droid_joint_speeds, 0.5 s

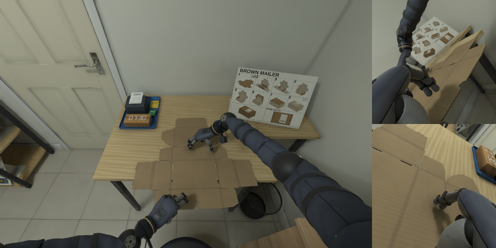R joints 51 15 -59 43 90 -64 -69, 581 -78 24, -14 2 -99, 17 99 0, 96, tips 15 -12 123, 24 106 124, 7 106 125, -10 40 66, -22 39 60. L joints 12 45 -85 110 -75 -33 104, 306 25 23, 40 -40 -83, -58 58 -56, 50, tips 15 -14 124, 24 -79 126, 6 -79 125, -10 -40 66, -21 -39 60. Torso joints 787. Base. Head 0 48. Camera 129 2 717, 67 0 -74, 0 -100 0

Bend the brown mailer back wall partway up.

[0.00, -0.07, 0.02, -0.16, 0.01, 0.01, -0.11, 0.00, 0.000, 0.000, 0.000, 0.000, 0.000, 0.000, 0.000, 0.000, 0.000, 0.000, 0.000, 0.000, 0.000, 0.000, 0.000, 0.08, -0.13, 0.04, -0.12, 0.14, 0.07, -0.07, 0.60, 0.000, -0.002, -0.001, 0.000, 0.000, 0.000, 0.000, 0.000, 0.000, 0.000, 0.000, 0.000, 0.000, 0.000, 0.000, -0.001, 0.000, 0.000, 0.000, 0.00, 0.00]
